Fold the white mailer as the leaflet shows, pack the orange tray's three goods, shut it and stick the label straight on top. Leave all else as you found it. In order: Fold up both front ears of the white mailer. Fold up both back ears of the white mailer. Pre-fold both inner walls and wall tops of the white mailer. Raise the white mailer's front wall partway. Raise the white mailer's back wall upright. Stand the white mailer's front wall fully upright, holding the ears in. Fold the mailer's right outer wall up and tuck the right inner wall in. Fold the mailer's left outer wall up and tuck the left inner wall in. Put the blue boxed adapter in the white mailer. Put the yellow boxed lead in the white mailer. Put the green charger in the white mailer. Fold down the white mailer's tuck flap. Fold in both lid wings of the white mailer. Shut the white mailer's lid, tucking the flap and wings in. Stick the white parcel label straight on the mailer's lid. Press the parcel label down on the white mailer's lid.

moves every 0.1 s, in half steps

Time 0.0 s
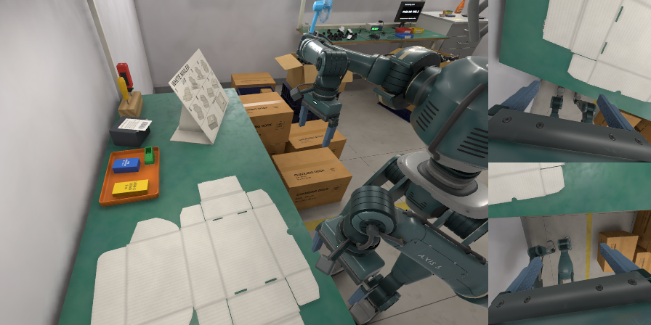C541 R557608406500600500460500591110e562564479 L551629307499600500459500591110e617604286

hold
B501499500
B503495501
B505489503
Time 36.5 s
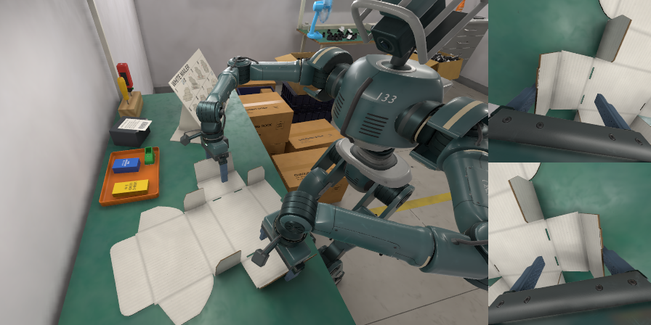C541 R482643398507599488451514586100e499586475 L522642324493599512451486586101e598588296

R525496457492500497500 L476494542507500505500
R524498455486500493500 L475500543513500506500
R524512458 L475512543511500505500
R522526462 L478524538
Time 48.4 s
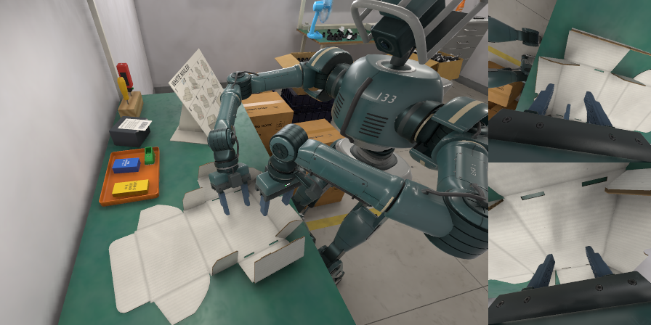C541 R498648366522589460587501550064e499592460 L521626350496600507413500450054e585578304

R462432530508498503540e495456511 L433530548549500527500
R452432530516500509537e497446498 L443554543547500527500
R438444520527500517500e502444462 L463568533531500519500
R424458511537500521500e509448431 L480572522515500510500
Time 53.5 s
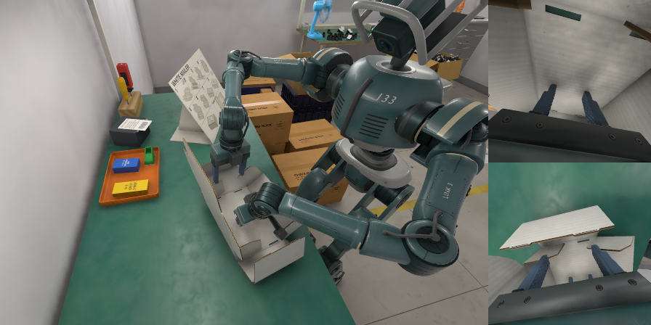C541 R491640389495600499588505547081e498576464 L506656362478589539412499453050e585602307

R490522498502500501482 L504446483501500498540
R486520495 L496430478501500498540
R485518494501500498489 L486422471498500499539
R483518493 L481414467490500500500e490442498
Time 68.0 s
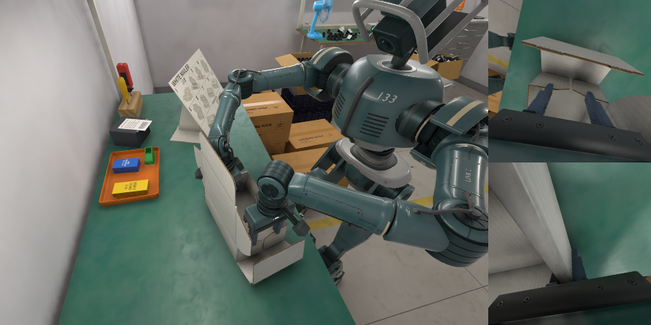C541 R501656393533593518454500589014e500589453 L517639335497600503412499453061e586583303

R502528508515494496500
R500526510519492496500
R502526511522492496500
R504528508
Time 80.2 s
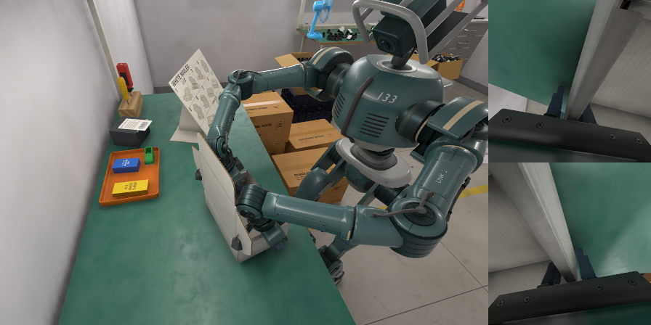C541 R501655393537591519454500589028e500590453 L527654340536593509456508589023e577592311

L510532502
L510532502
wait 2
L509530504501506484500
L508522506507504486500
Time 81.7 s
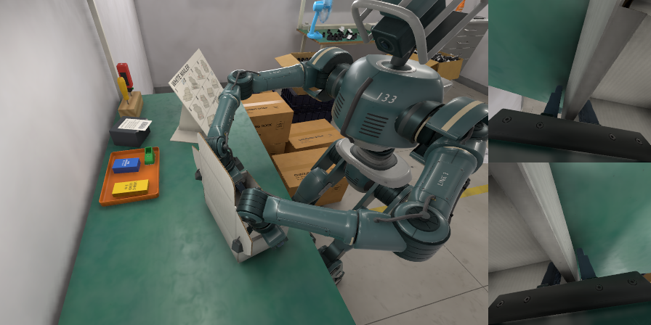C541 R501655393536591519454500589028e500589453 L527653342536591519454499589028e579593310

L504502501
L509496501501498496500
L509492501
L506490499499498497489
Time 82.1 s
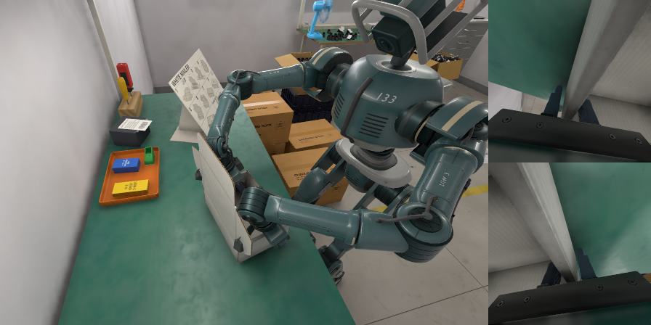C541 R501655393536591519454500589028e500589453 L528651342537591520453500588029e579593310

hold
L501500498500500500500
hold
L500504500
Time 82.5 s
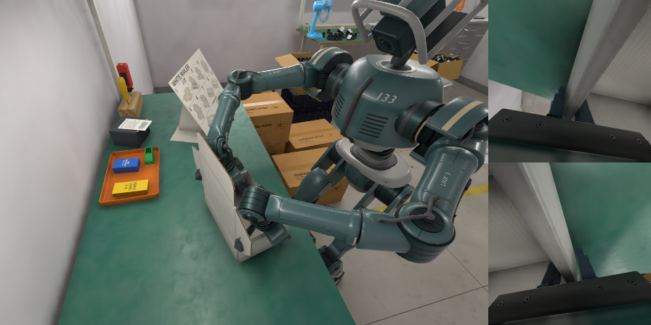C541 R501655393536591519454500589028e500589453 L529651342537591520453500588018e580593309

hold
L500502500500500500482
hold
hold
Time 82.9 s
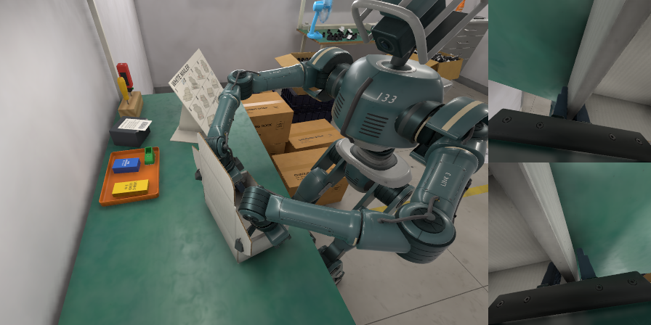C541 R501655393536591519454500589028e500589453 L529651342537591520453500588009e580593309

L497502501
hold
hold
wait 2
L497506501500500500507
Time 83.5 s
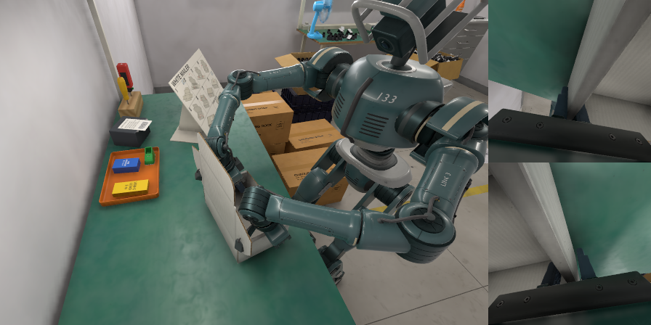C541 R501655393536591519454500589028e500589453 L529651342537591520453500588008e580593309

L497512501
L497520501
L497526501
L499530502
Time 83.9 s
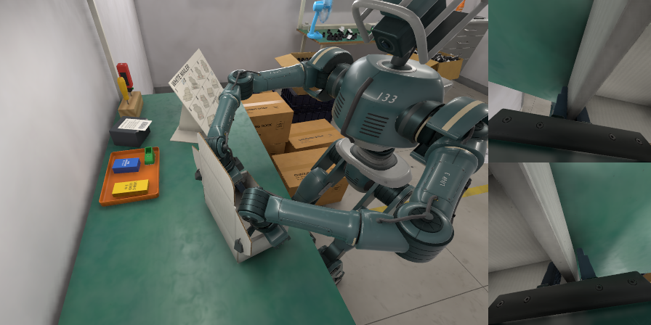C541 R501655393536591519454500589028e500589453 L529652342537591520453500588009e579593310

L499530502
L501532503
L501532503
hold
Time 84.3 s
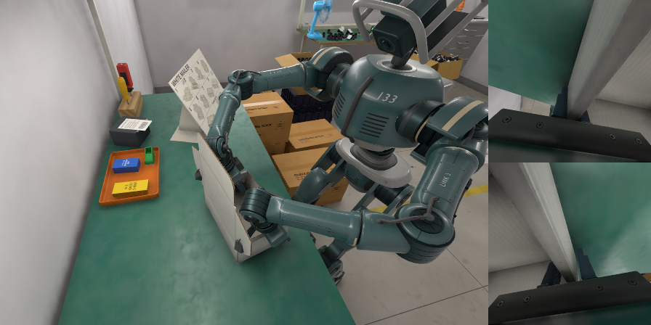C541 R501655393537591519454500589028e500590452 L528654342534592518453500588009e580594309

hold
hold
L505526503
hold
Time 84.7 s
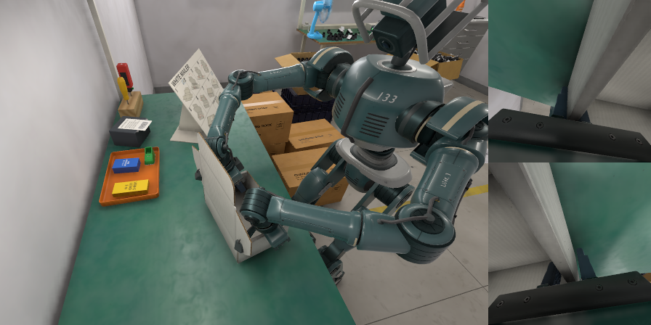C541 R501655393537591519454500589028e500590452 L528654342534592518454500589009e580594309

hold
L506526502498500489513
L507526497493504485500
L509526494490506483500
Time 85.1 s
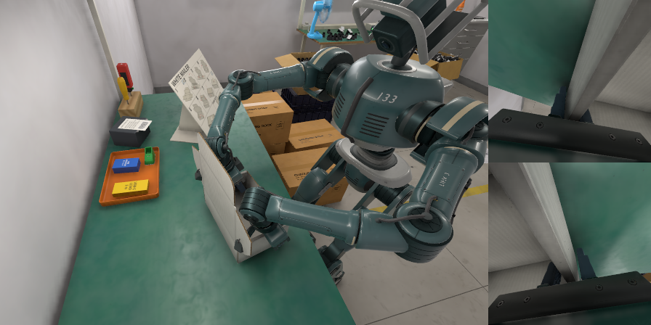C541 R501655393537591519454500589028e500590453 L528654341535592514454504589019e579593310

L508524496491508484500
L508528498496506485500
L508532503
L508536503
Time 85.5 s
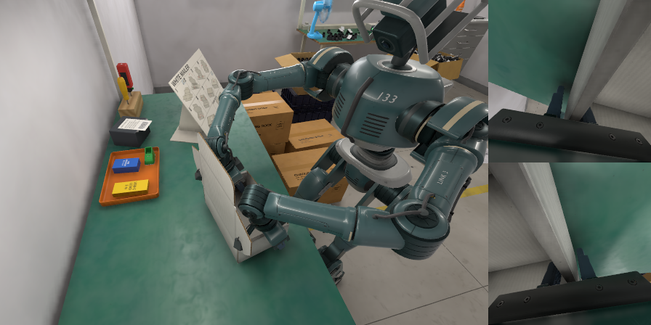C541 R501655393537591519454500589028e500590452 L528655340536593509455509589022e578593311

L509538504
L509538504
L511538505504506481500
hold
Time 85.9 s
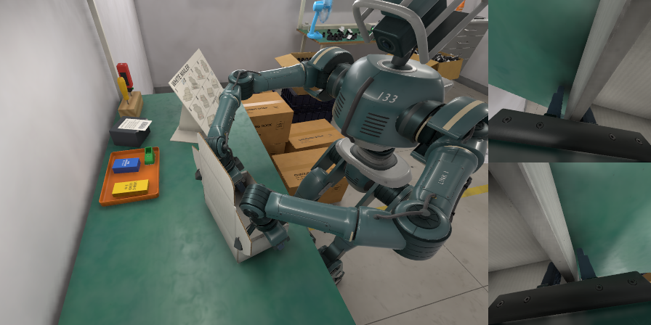C541 R502655393537591519454500589028e500590452 L528655340534594508455509589022e578593310

L511534505506506480500
L510524510510502482500
L509514511516500484506
L508502513519498486500
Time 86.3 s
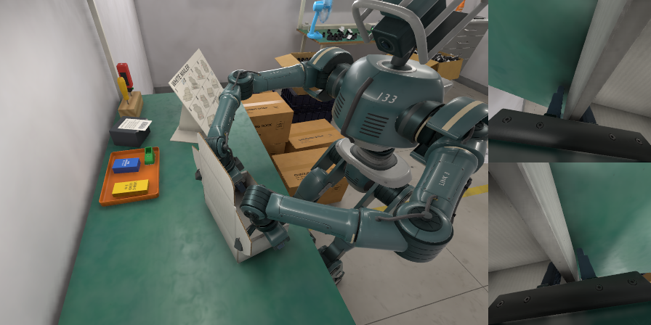C541 R502655393537591519454500589028e500590453 L528655341533593512454505589026e579593310

L505496511517498490500
L504498508
L503500502505500493500
L503504502
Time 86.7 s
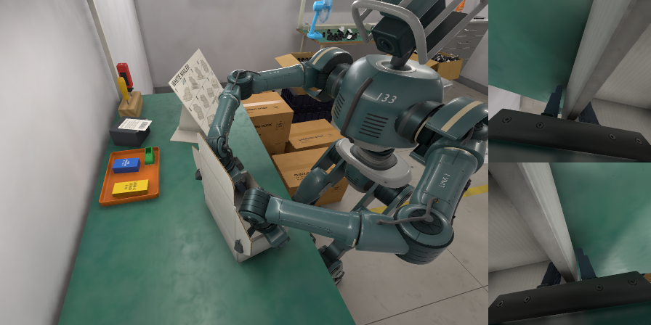C541 R501655393536591519454500589028e500589453 L528653342535592519453500588028e580594309

L502504501
R498504503501500498500
R495496504499498502500 L498496499499500502500
R495482504496498509500 L495480497493502510500
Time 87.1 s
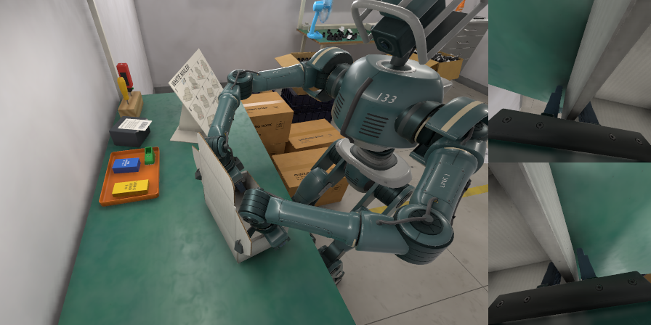C541 R501655393535592518453500588028e500589454 L528653342535592519453500588028e580594309

R490452500490498522500 L489450495487502523500
R486426495484500530500 L487428494484500530500e527446472
R489418495488500521500e497444525 L490418493490500522500
R491418499494500508500 L493418495496500509500
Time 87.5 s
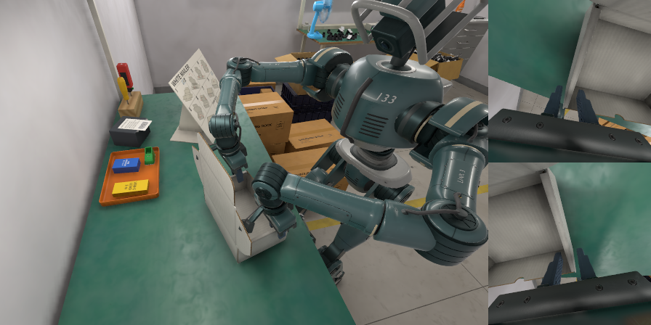C541 R499640392519598510453500588028e498579460 L526639341518598510453500588028e584584304

R485416507497500505500 L502418501497500505500
R478418521498500506512 L516418509494500508512
R465440544496500509500 L541432521493498514500
R451466563494500513500 L564452530489498519500
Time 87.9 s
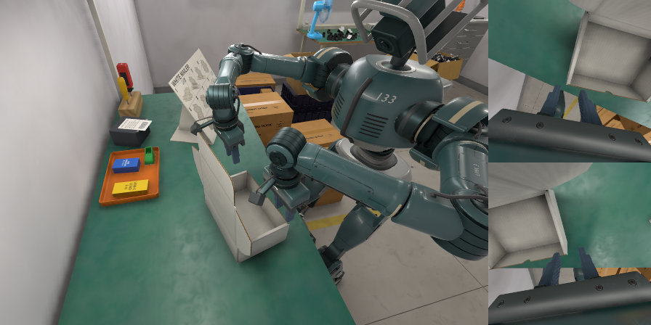C541 R494624397513599507453500588039e499571467 L530621343510599506453500588039e588575302

R444486573494500513500 L575468535490498518500
R442496574494500513500 L579480537494500513500
R433500568494500513500 L571488535497500508500
R432500560495500511500e511502551 L557492530
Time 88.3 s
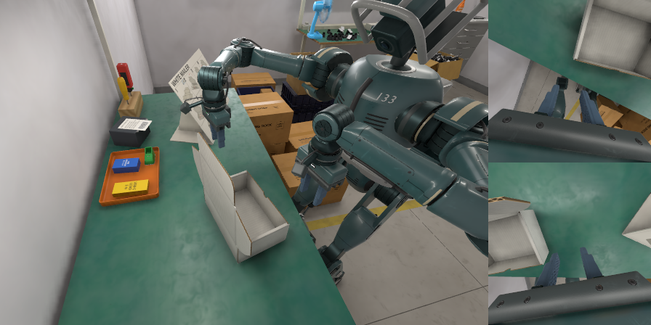C541 R480621413503600502453500588040e501571483 L546616351499600500452500588040e598572297

R433502548e509498533 L543494522
R440502534498500503500 L531496514
R452500523 L517500507
R467500516
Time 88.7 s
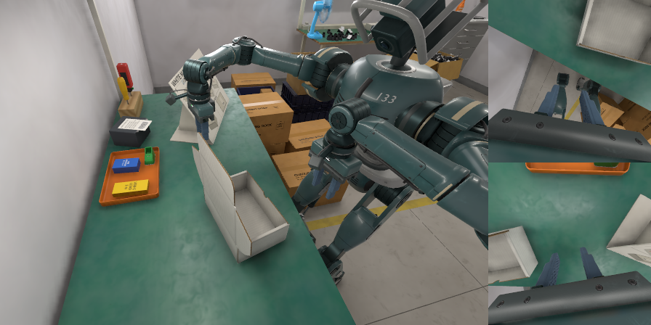C541 R467621422500600499453501588040e502571488 L554615354499600500452500588040e600571296

R484502509
R496502502 L500500500
hold
hold
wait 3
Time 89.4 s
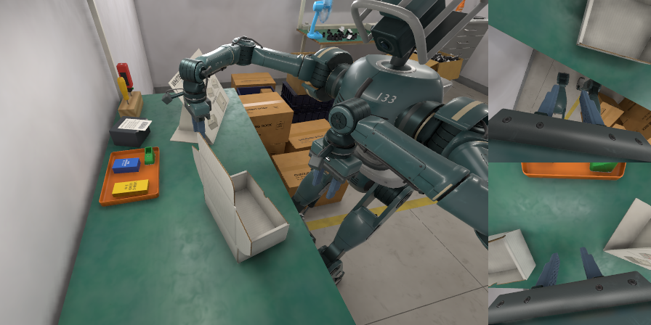C541 R465622423500600500453500588040e502572488 L554615354499600500452500588040e600571296

R503498499
hold
hold
hold
R501500503
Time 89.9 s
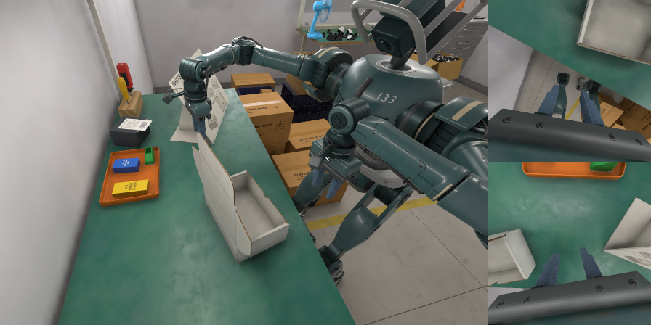C541 R466621423500600500453500588040e502572488 L554615354499600500452500588040e600571296

R499500504 B500500501
R501500506500502500500 B500500503
R500500507 B500499505
R499500512500502500500 B500499506
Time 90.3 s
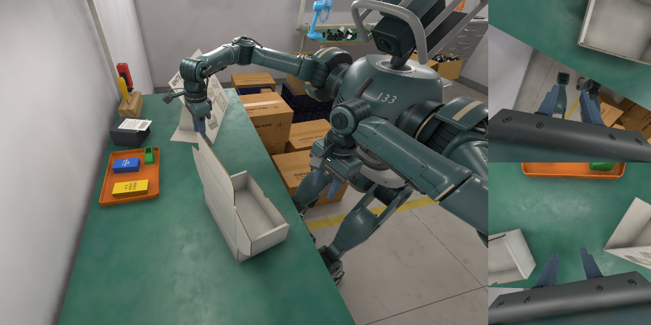C541 R466621423500600500453500588040e501572488 L554615354499600500451500587040e601571296

R500500514500504500500 B499499507
R500500517 B499499509
R501500520500504500500 B500499510
R500500522500506500500 B500499511
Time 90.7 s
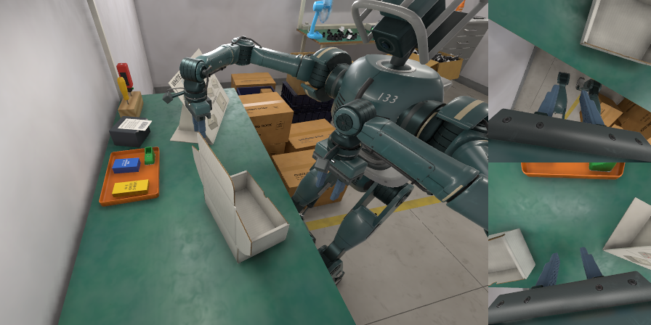C541 R466621424500600500453500588040e500572489 L556615353499600500449500586040e604571296

R500502524500506500500 B500499513
R501500527500506500500 B499499515
R502500528500506500500 B499499515
R503500531500506500500 B499498516
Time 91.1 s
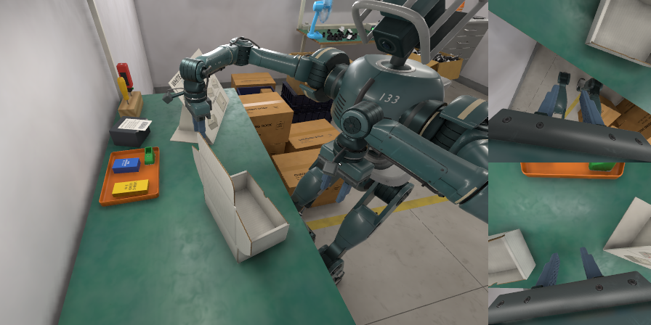C541 R466621423500600500453500588040e499573490 L559615351499600500445500584040e610571297

R499500533500506500500 B500498517
R499500536500508500500 B500498519
R501500537500508500500 B499498519
R503500538501508498500 B499498520
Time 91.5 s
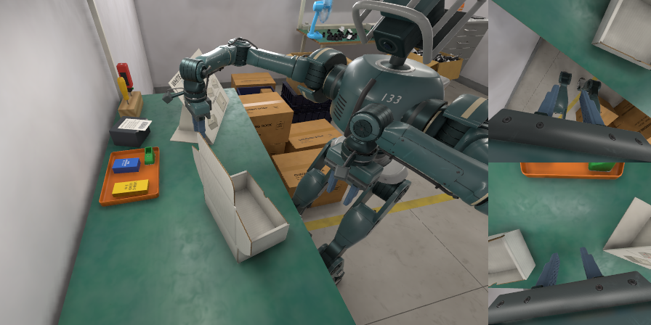C541 R465622424500600499453500588040e497574491 L563615349499600500441500580040e617571297

R502500540501508498500 B499498521
R502500540500508500500 B499498522
R502500543500510500500 B499498522
R501500544500510500500 B499498523
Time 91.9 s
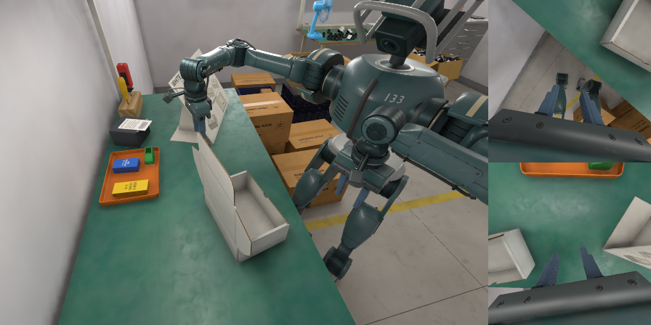C541 R466621424500600500453500588040e496575492 L568615347499600500435500576040e625571299

R501500544500510500500 B499498524
R502500543500510500500 B500498523
R503500546500510500500 B500497523
R501500547500510500500 B499497524
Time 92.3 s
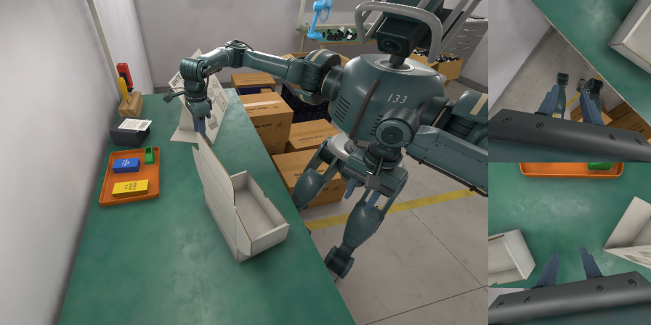C541 R466621424500600499454500589040e494576492 L573615344499600500430500571040e634571301

R503500546500508500500 B499498524
R503500546503508499500 B499498524
R501500544503510499500 B499498524
R501500544500510500500 B499498524
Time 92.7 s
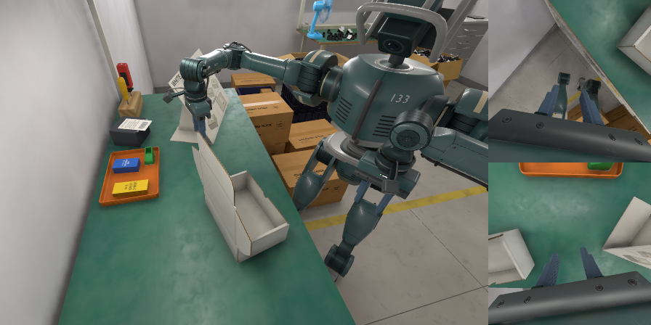C541 R466621424500600500453500588040e493578492 L579615343499600500425500566040e643571304

R502500543500510500500 B499498523
R502500543500510500500 B499497523
R500502542500508500500 B499497522
R500502542500508500500 B499498521
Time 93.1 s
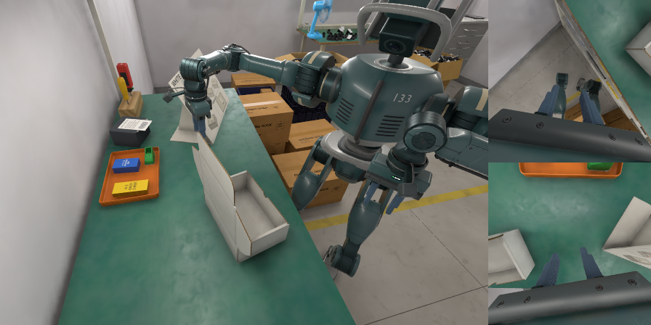C541 R465621424500600500453500588040e492580493 L585615342499600500420500560040e651571307

R502500540500508500500 B499498521
R503500538500508500500 B500498520
R502500536501508498500 B500498520
R501500534501508498500 B499498519
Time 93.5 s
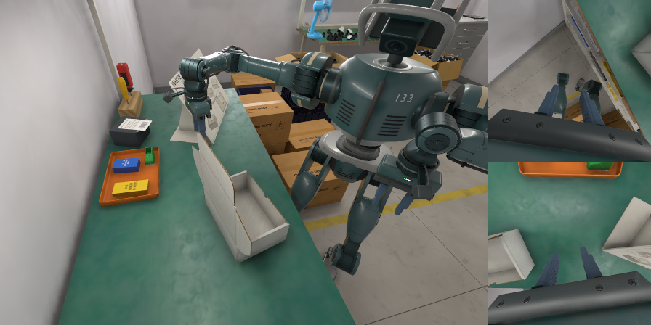C541 R465621424500600500453500589040e491582492 L590615341499600500417500555040e658571311

R502500533500508500500 B499498517
R502500533500506500500 B499499516
R499500529500506500500 B500499515
R502500526500506500500e515514517 B500499514
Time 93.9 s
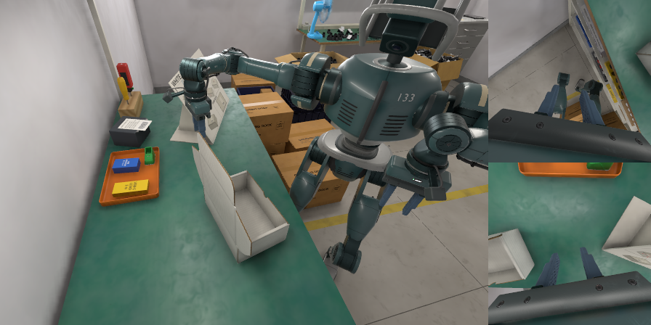C541 R466621425500600500454500589040e491583492 L594615340499600500414500551040e664571314

R501500523500506500500 Le499494502 B499499513
R500500522500504500500 B499499512
R501500520500504500500 B500499510
R501502516 B500499509
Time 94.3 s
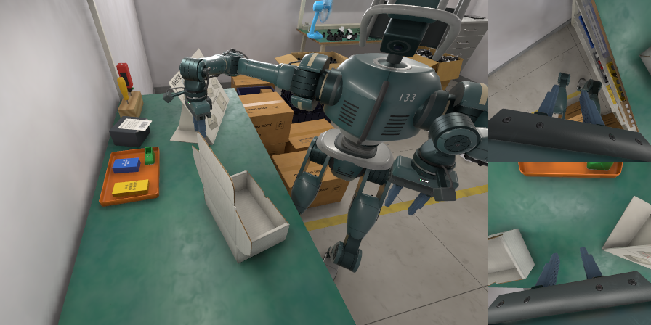C541 R466621425500600500454500589040e491585492 L597615340499600500412500548040e668571317

R501500513500502500500 B500499508
R499500512500502500500 B500499506
R499500509500502500500 B500499504
B500500503
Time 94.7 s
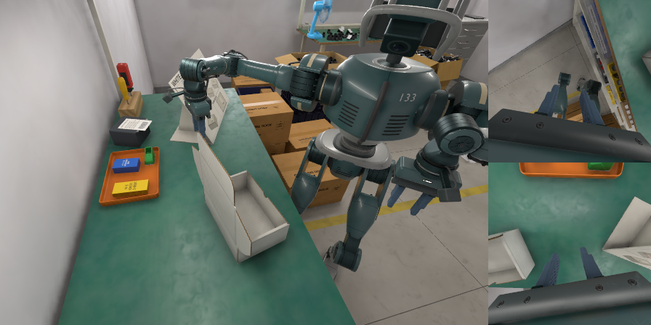C541 R465621424500600500453500588040e491585492 L599615340499600500411500546040e670571318

R501500503
hold
hold
R493500500
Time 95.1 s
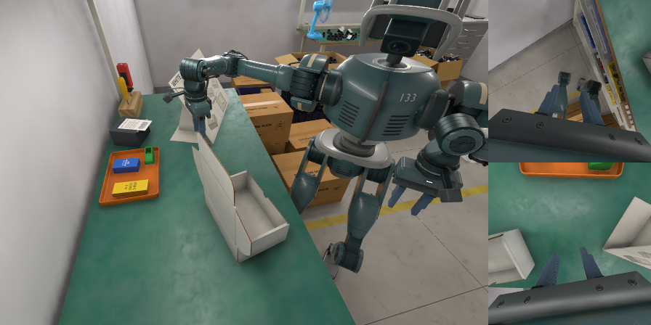C541 R466621424500600500453500588040e491585492 L599615340499600500411500546040e670571318

R461500500
R424502501
R402508498498504506500
R396514492495510514527
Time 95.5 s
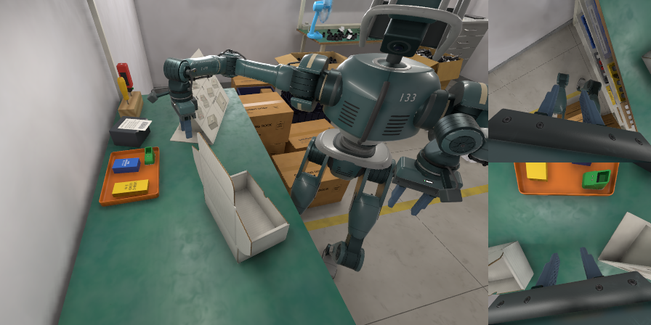C541 R451622424499600499454500589040e488584487 L599615340499600500411500546040e670571318

R398518490494514520500
R396522489491516523500
R395526486490518525500
R398526485490518525500
